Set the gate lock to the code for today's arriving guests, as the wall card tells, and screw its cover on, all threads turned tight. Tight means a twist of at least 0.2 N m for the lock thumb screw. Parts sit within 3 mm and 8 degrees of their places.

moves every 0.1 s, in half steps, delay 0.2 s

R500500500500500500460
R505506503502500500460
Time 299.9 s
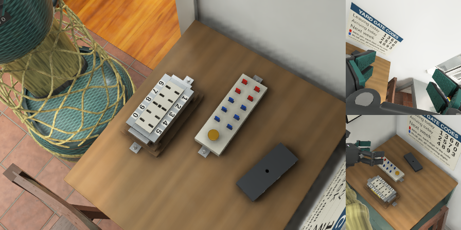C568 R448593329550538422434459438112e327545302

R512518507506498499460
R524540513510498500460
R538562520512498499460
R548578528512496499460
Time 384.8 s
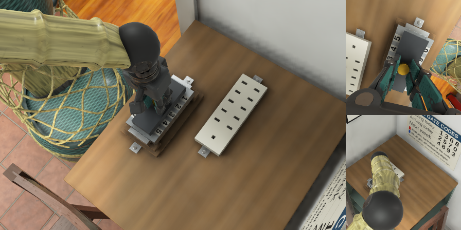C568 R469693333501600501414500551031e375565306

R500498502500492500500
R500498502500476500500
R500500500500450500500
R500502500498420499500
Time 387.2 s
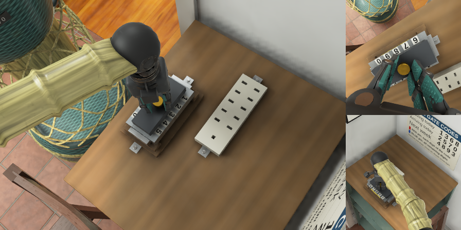C568 R469692333501600501598499522031e370611268

R502500501498398500500
R500500500500398500500
R500500500500400500500
R500500500500400500500
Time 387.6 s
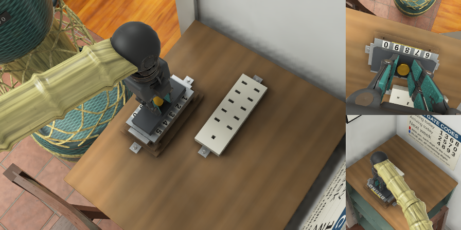C568 R469692333501600501555499584031e370616267

R500500502500406500500
R500500502500442500500
R498500500498480500500
hold
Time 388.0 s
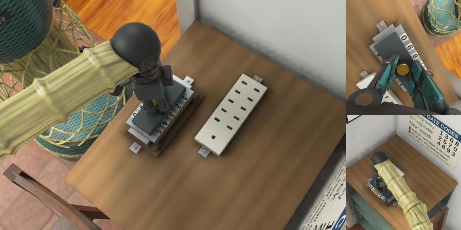C568 R469692333500600501487499599031e370622265

R500500502500500500481
hold
R500500500
hold
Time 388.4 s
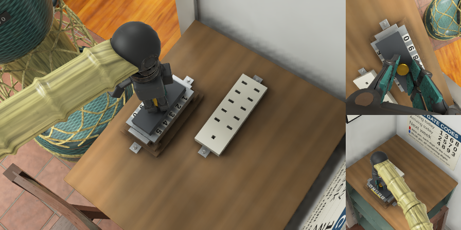C568 R469692332500600501484499599023e371622265

R499500502500508500500
R499500502500544500500
R499500502500584500500e499484504
R499500502500602500500
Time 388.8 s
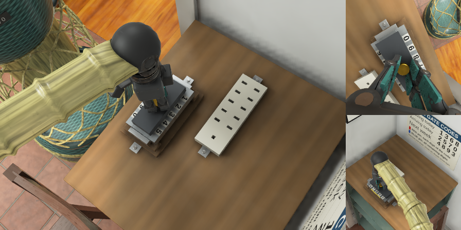C568 R470692333501600501490499600022e370622265

R498500500500604500500
R498500500500606502500
R498500500500606502500
R498498500500606500500e500476508
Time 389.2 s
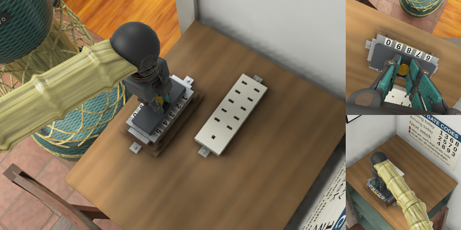C568 R470692333501600500561499579022e370617266

R498498500500606500500
R498498500502606500500
R498498500500604500500
R498498500500604502500
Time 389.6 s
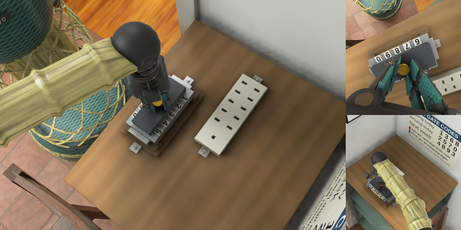C568 R470692333501600501599499512022e370611268

R498498499500606502500
R498498499500606502500
R498498499500606500500
R498498499500606500500
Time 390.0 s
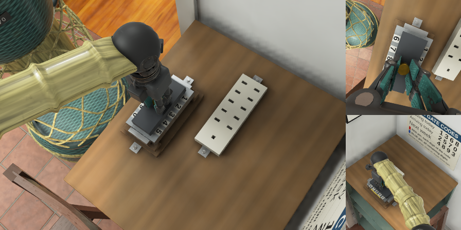C568 R470693333501600501578500438022e370604271

R498498499500606502500
R498498499500608502500
R498498500500608502500
R498498500500610500500
